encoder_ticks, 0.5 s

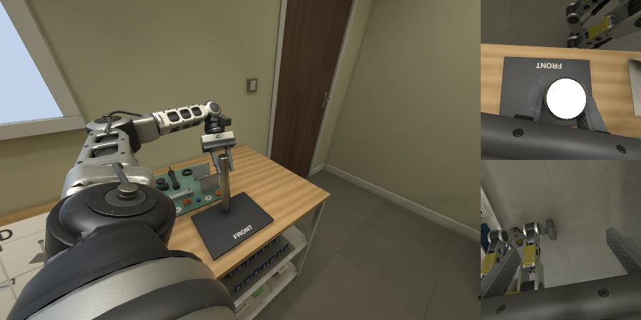R joints 155 81 -131 123 -70 106 -139, 307 -349 1078, 0 0 -100, 0 -100 0, 110. L joints 65 93 -65 80 129 -106 72, 307 471 1003, -13 -63 -77, -98 19 0, 34. Torso joints 398. Base. Head 55 30. Camera 92 74 1296, 50 71 -50, 82 -57 0
3816,2974,563,3442,1257,3254,463,110,2792,3106,1311,2963,3513,847,2869,34,398,0,0,2048,2674,2389

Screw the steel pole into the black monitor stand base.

3817,2975,564,3443,1257,3255,464,110,2672,3114,1421,2963,3521,851,2863,0,398,0,0,2048,2674,2389
